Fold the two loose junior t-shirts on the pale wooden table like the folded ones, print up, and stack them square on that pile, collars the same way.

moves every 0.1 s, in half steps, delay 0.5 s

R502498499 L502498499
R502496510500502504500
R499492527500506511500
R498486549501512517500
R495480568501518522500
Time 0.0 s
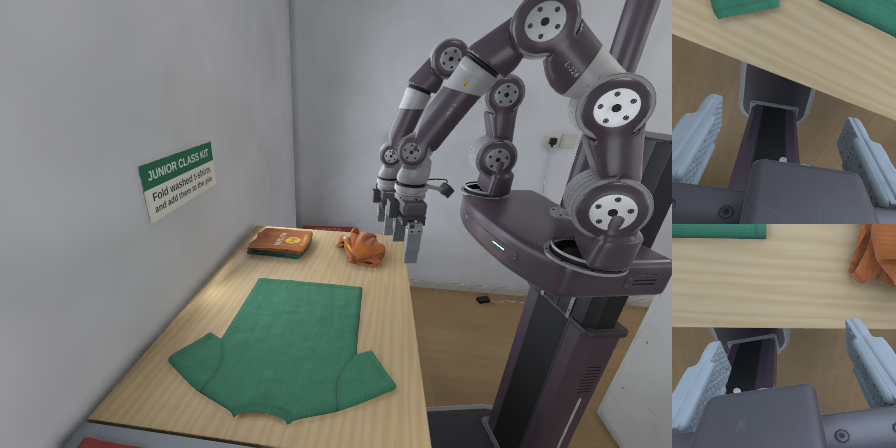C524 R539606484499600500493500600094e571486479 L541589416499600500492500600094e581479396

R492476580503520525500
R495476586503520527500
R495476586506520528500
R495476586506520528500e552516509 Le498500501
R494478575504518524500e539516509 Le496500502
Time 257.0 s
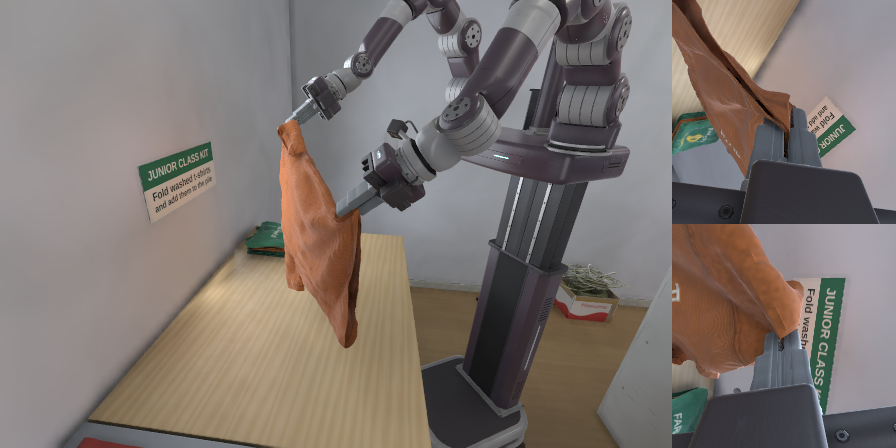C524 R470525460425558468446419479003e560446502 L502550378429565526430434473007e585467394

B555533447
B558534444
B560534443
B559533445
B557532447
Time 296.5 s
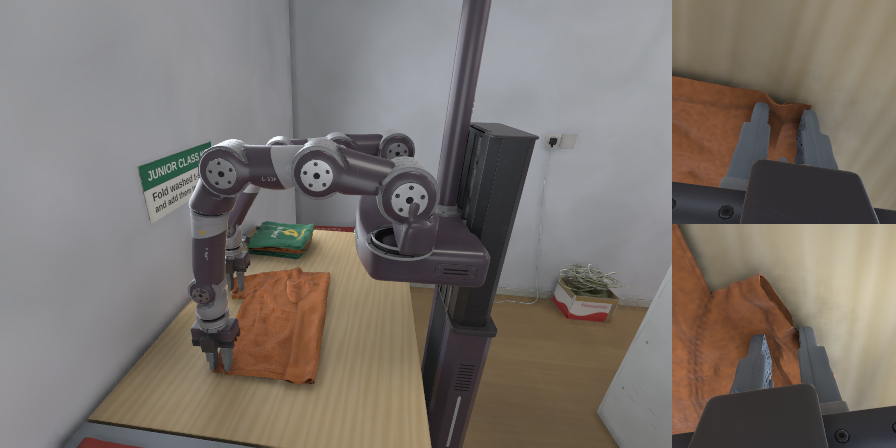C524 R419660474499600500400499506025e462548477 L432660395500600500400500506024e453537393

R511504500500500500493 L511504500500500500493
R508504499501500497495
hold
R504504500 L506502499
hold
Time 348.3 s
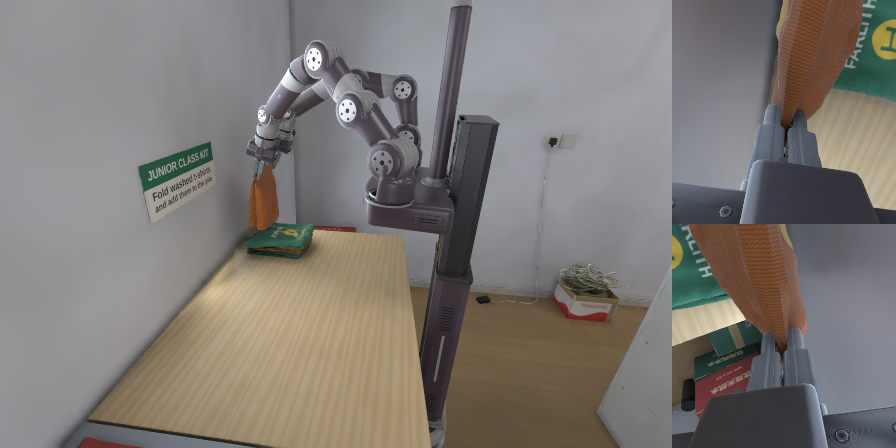C524 R433581575463593507408463514007e518501556 L429580535469593520593534489007e493488489

R504538498 L501540497500500500500
R516536497499500498500 L515536495499500498500
R529532496 L531532495498500496500
R535530495501500497500 L537530494498500496500
R539528494500500496500 L539528494498500496500
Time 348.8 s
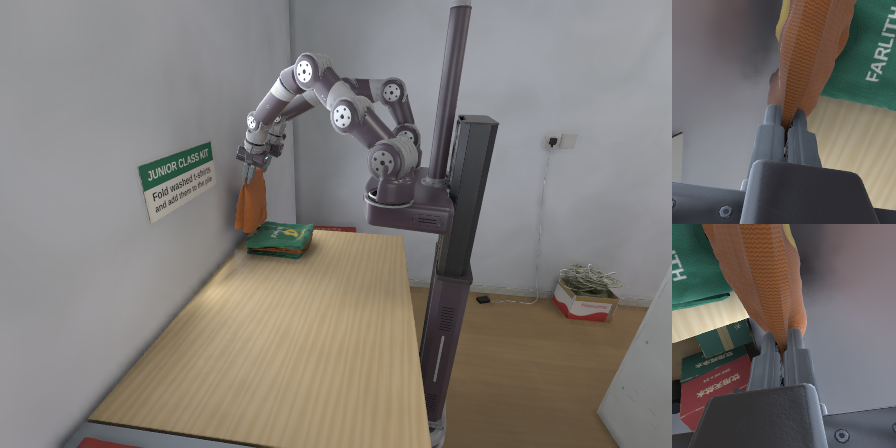C524 R424586577463592508408462511007e510508558 L420586537468592522594534491007e486495491

R537526494 L537526494
R540526495498502496500 L539526494498502496500
R541524495 L539524494
R540522495501500497500 L541522493500500496500
R540522495501500497500 L541522493
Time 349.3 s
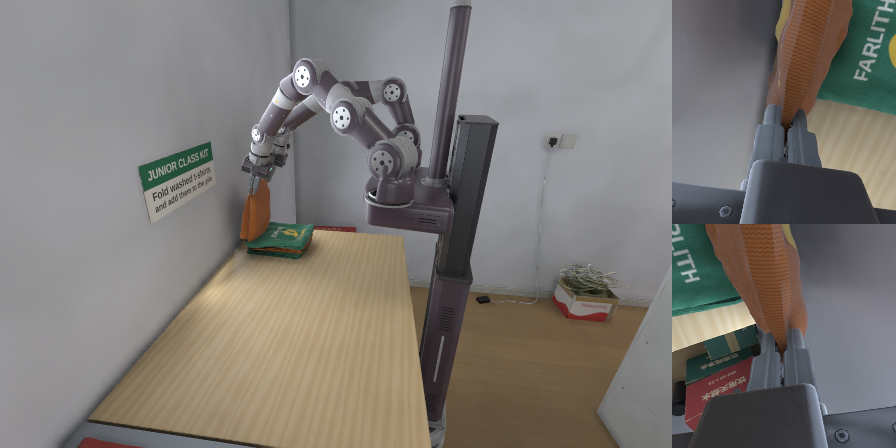C524 R429595576464593508407464511007e510510558 L425595537470593521594532491007e485498493

R539522494500500496500 L539522494498500496500
R539524494 L539526494
R539526494498500496500 L539526494498502496500
R537528494498502496500 L537526494500502496500
R538528496500500496500 L537528494500500496500
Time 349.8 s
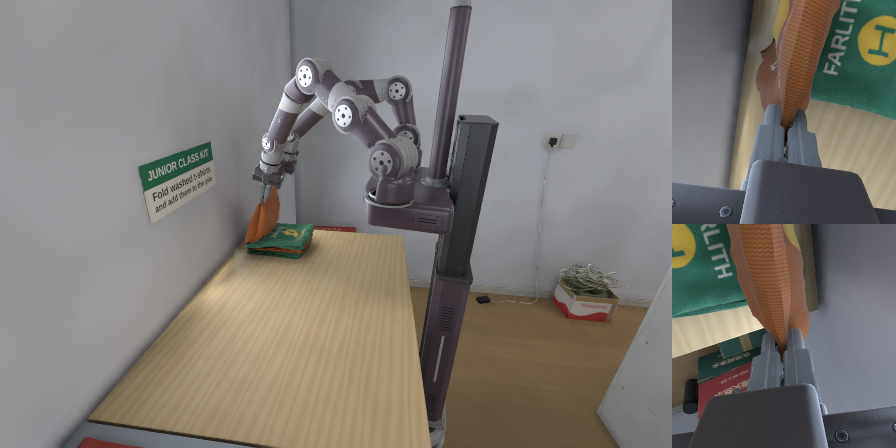C524 R439603575467594508407466511007e514509557 L435603536473594520595529491007e486497494

R537528494500500496500e511512500 L537530494498500496500e499508507
R537530494500500496500 L536530493498500495500
R535528495500500496500 L534528493
R535530495500500496500 L534530493498500496500
R532532494498502496500 L535532495498502496500
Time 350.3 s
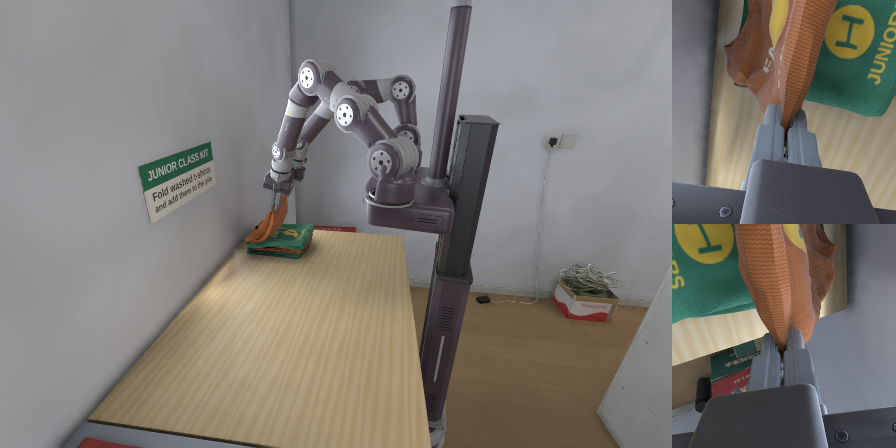C524 R449610574470595507406469512007e517510557 L444610534476595520596526490007e488498497

R531532495498502496500 L533532496498502496500
R532532494500500496500 L532532494498500496500
R531532495500500496500 L531534495498500496500
R529532496500500496500 L531534495496500495500
R523528496 L525526497
